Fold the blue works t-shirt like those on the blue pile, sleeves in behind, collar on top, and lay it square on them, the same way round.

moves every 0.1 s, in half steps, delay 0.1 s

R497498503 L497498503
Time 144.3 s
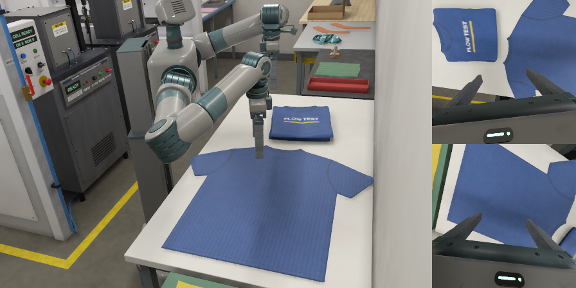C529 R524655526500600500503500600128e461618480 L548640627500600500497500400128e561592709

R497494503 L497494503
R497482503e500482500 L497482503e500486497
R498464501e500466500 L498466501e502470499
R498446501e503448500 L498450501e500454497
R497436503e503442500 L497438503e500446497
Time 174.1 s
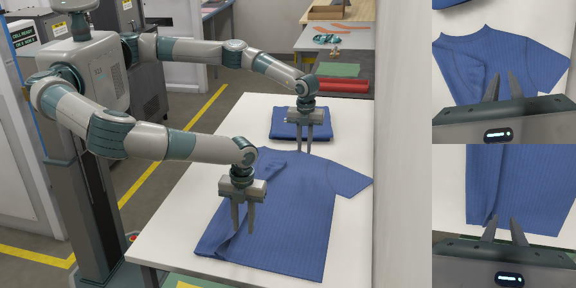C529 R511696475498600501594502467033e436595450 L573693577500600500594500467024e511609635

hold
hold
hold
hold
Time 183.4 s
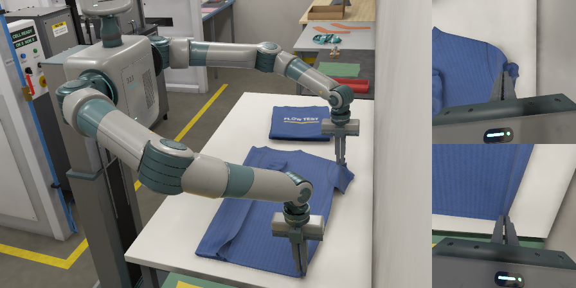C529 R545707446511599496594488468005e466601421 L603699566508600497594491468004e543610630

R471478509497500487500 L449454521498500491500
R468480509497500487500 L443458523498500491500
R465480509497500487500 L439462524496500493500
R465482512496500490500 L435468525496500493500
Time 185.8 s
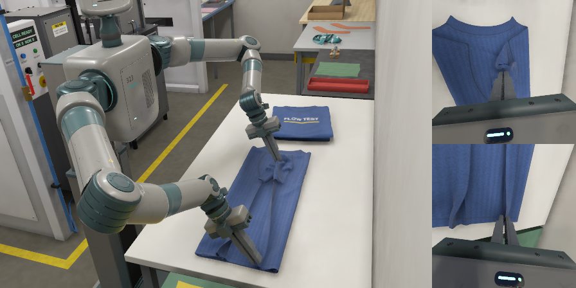C529 R517710455552583482579445473005e440612406 L549707585539591486586459470003e526618674

hold
hold
hold
L500498500
hold
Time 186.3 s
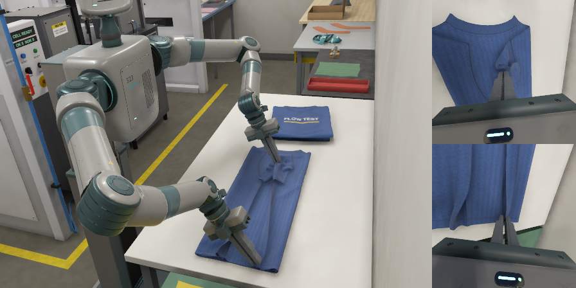C529 R516710456553583482579444473005e439613406 L549708585539591486586458470003e526618674

L502498499
L503500497
R499498498
hold
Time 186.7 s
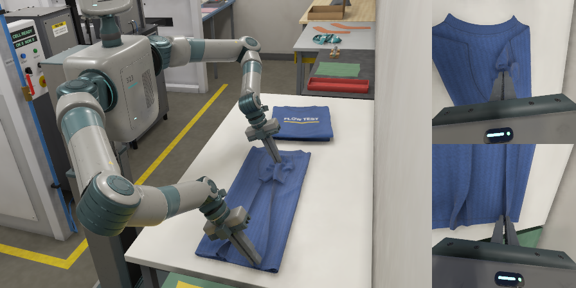C529 R516710456553583482579444473005e439613406 L550708584539591486586458470003e526618674

hold
R497500500
hold
hold
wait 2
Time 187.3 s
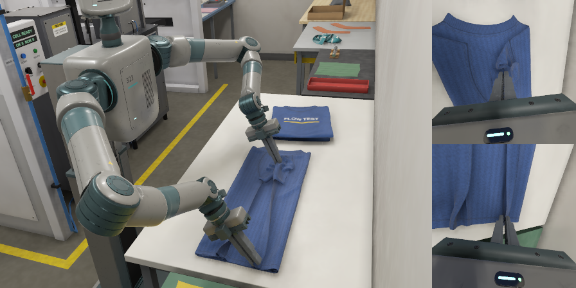C529 R516710455553583482579444473005e439613406 L550708584539591486586458470003e526618674

R498498501500500500507 L497498500499500498510
L497498500500500500509
R498498501500500500510 L498498501500500500509
R496494501 L496496501
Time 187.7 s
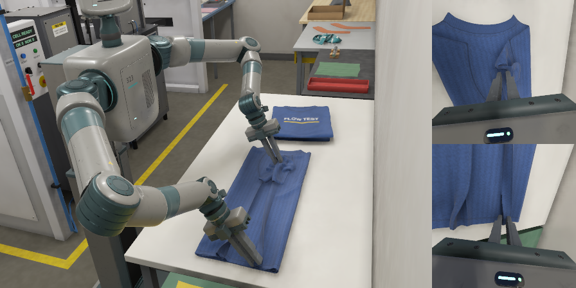C529 R516710455553583482579444473022e439613406 L550708584539591486586458470022e526618674

R490492504 L490492504
R481492506504500507500 L481490506502500506500
R473492508507500520500 L474490510505500514500
R467494511511500530500e522452504 L470494511508500522500
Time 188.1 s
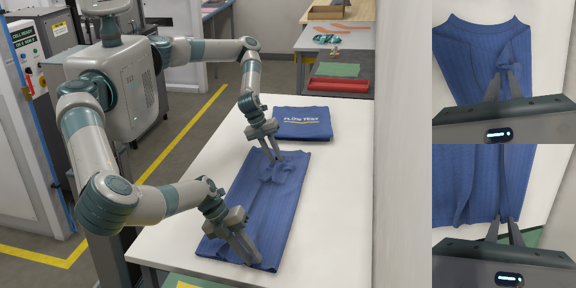C529 R514709456549586484581448472022e439611405 L547707585536592487587461470022e526617674

R467496513512500538500e529448506 L468496512510500526500
R467496513513500539500e532448509 L465496512511500528500
R468492512514500541500 L468492512509500529500
R474474510513500539500 L471476509511500530500
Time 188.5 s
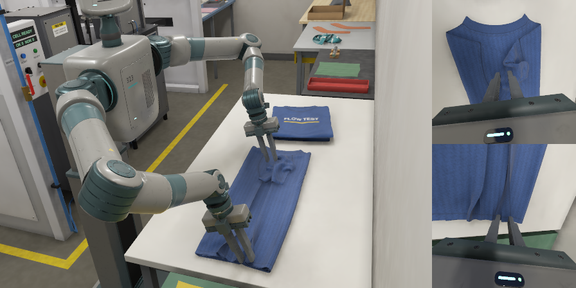C529 R508709458528595490590470469022e443602407 L542706587521598492592478468022e527613673

R480450507514500538500 L480452507511500530500
R487424506513500536500 L486426505511500528500
R491404505513500533500 L490404504510500523500e514442485
R494414505510500526500 L493414501507500517500e511448491
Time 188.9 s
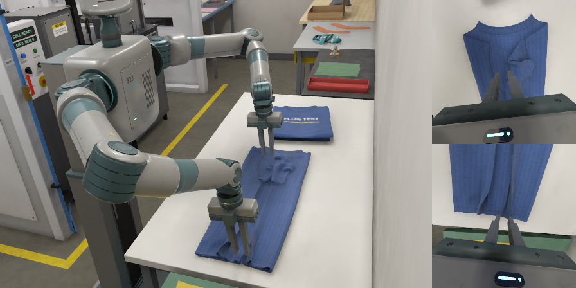C529 R506698459507600498594493468022e446592408 L539696588504600498594495467022e529606671

R494446502 L496446501
hold
hold
hold
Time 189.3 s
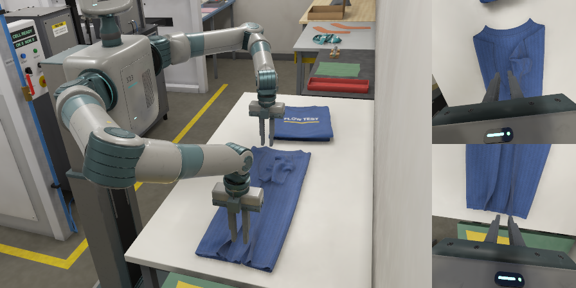C529 R505692459500600500595500468022e447588409 L539689588500600500594500467022e530602670

R498498501
R500498500500498500500 L495498497500498500500
R504498499500492500500 L482498479500492500500
R513498497501484502500 L469498461499484498503
R517500495501480502500 L458500446499480498500
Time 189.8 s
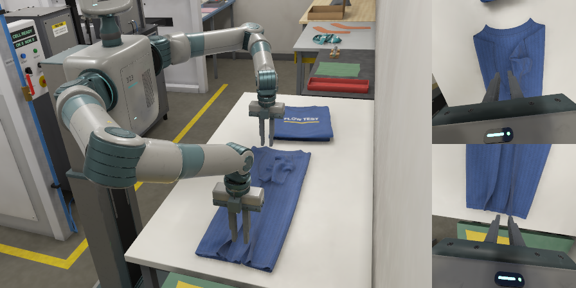C529 R506691459500600500595500470022e447588409 L537689586500600500595500470024e531602668

R520500493501476502503 L454500439499476498500
R520500493500476500500 L451500434499476498500e530508434
R520498496501474502504 L448498431499474498500
R520498496501472502500 L447498427499472498500
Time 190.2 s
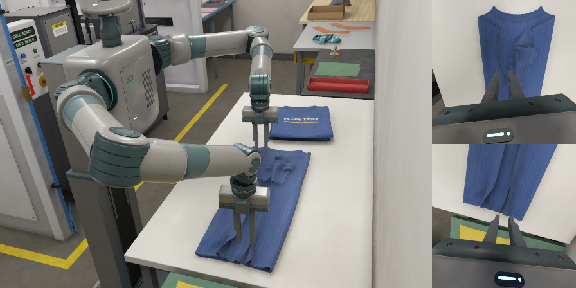C529 R510692458499600501599501484026e449588410 L530689575501600499599499484025e536604657

R523498496501468502500 L442500421497468500503
R524498495503466500500 L441500414497466500500
R524498497503464500504e522500513 L438500408496464498500e523522390
R524498495501462502500 L436500402497462497500e521520378
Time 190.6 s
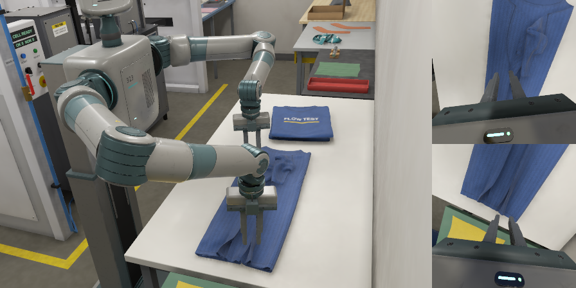C529 R514692457497600502600503503030e452589412 L520689561502600499600498503028e541608640

R523498496501462502500 L435502398497460497504e516522372
R521498497501460502500 L433502393497460497500
R520498499501458502504 L434502391497458497500
R518498500501456502500 L434502388496456498500
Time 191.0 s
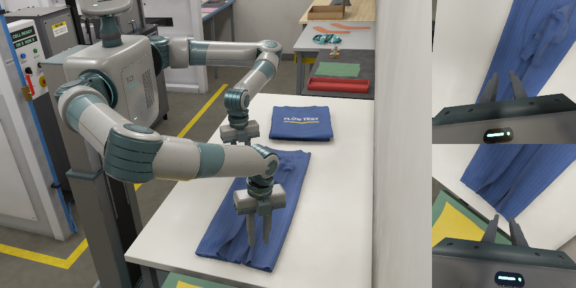C529 R518692456496600503596504527034e456589414 L509690543504600498596497527032e543612616

R517498498501456502500 L434504388496456498504
R511498501501456502500 L437504388496456498500e475526368
R508498501503456500500 L439504391496456498500
R505502503504456502500 L443506393496456498500
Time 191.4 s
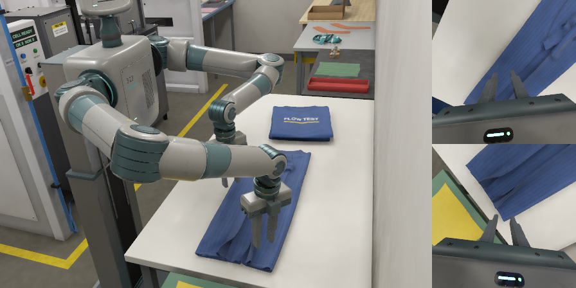C529 R521692456494600502585504552034e458590415 L499691522505600498586496552036e540617592

R505506503504456502500 L446512396496456498500
R502514506504458502500 L450518400495458497500
R502518506503460500500 L457522405495460497500
R502524509503462500500e518518511 L461526412493462498500
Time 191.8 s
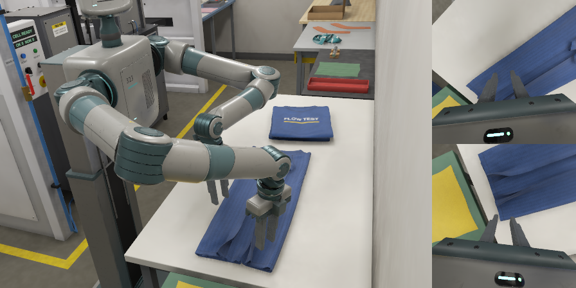C529 R522694456492600503569503573034e459592416 L490693504507600498569496572036e532622573

R502526509503464500500e519516513 L463528418494464500500
R501528510503468500500 L467530425494468500500
R501526507503470500500 L469530431496470498500
R501524507503472500500 L473528433496472498500
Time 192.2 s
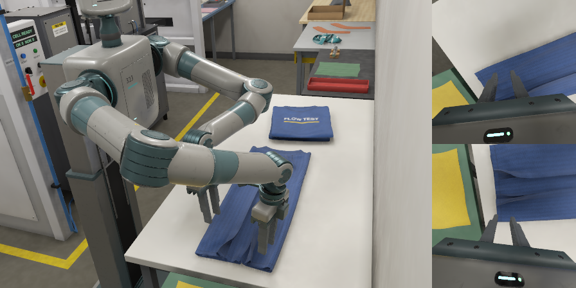C529 R523699457491600503552502586034e462595418 L484699489508600498552498586036e523628560

R501524507503474500500 L474526437496474498500
R499524508503476500500 L477524443496476498500
R499522508502478499500 L481522451496478498500
L488514468496484498500
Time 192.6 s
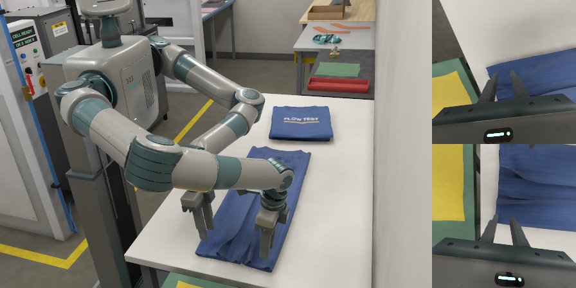C529 R523703458490599504537500593034e463598419 L480704478509600498537499593036e515631552

R498506504500492500500 L492506485
R497498503
hold
hold
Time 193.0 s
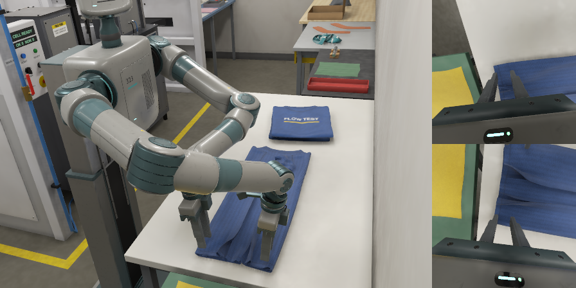C529 R523705458490599504532500595034e463599419 L478705474510599497532500595036e514632550

R498498501
hold
L498498504
hold
hold
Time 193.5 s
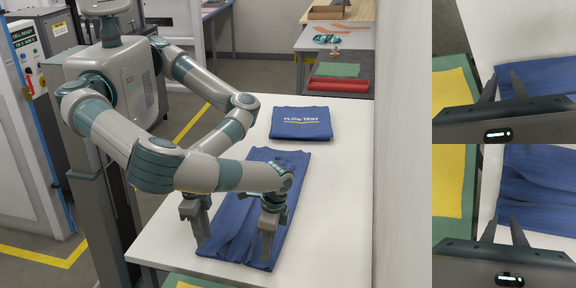C529 R523705458490599504532500595034e463599419 L478705475510599497533500595036e514632550

hold
R500506503 L498506504
R500516503 L498516504
R501524502 L498524504
R501526502 L498526501
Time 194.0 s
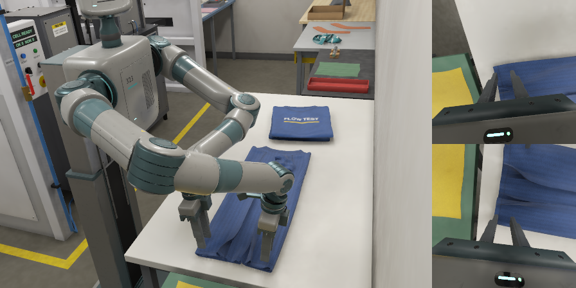C529 R523707458490599504533500595034e464600419 L478707475510599497532500595036e513634551

L498518501
R498508501
hold
hold
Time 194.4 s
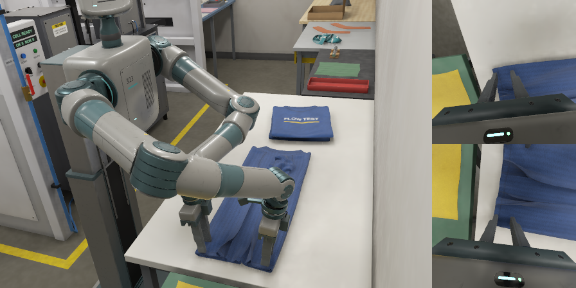C529 R523710458490599504532500595034e464602420 L478710475510599497533500595036e513635551

hold
hold
hold
R500496503
hold
R501496504
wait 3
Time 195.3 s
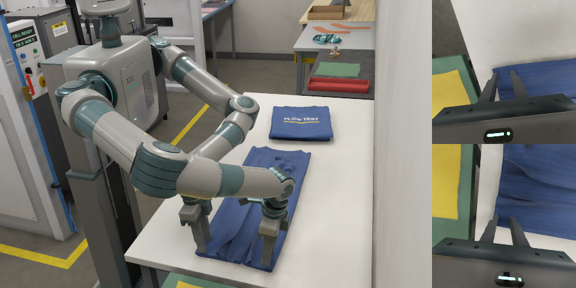C529 R524710458490599504532500595034e464602420 L478710475510599497532500595036e513635551

R497498503
R497500503 L498500501
R497504503 L498504501
R498506501 L498506501
R500508503 L500508503
R500508503 L500508503
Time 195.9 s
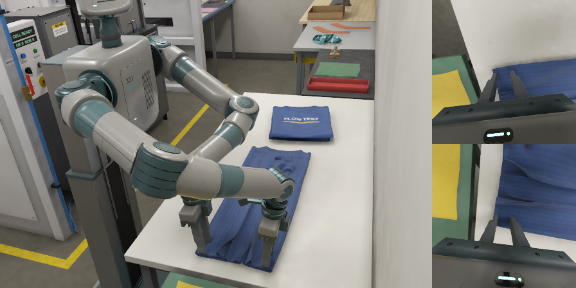C529 R523711458490599504533500595034e465603420 L478711475510599497532500595036e513636551

R498508504 L500508503
R497506503 L500508503
R497508503 L497506503
R498508501 L497508503
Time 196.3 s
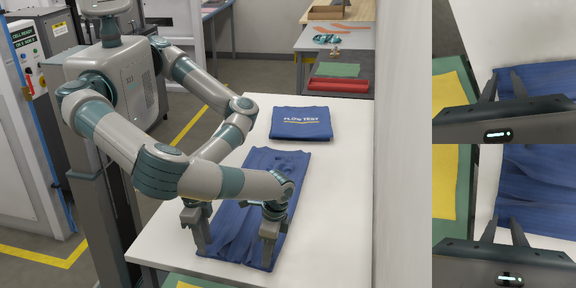C529 R524712458490599504532500595034e465604420 L478713475510599497533500595036e512637551

R498496501 L500498503
L500496503
hold
hold
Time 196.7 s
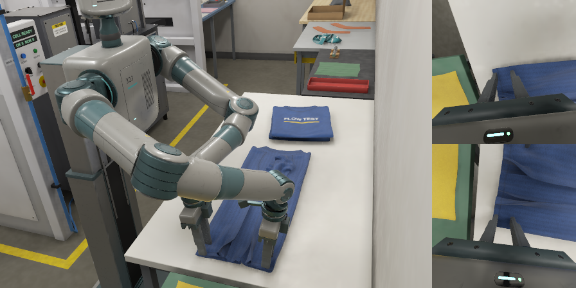C529 R524712458490599504532500595034e465604420 L478713475510599497533500595036e512636551

hold
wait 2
R497502503 L498502501
hold
R497504503 L498504501
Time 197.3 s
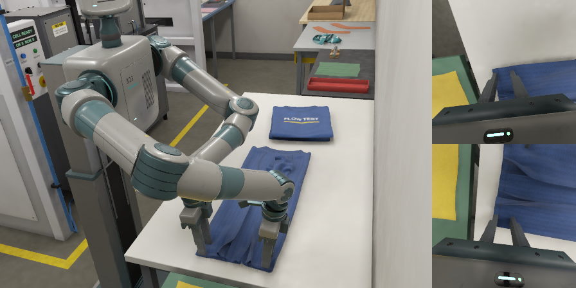C529 R523712458490599504532500595034e465604420 L478713475510599497533500595036e512637551

R500502503500500500493 L500502503500500500490
R500502506 L500502506500500500490
R501502507500500500494 L502504509500500500495
R501504510 L502504511
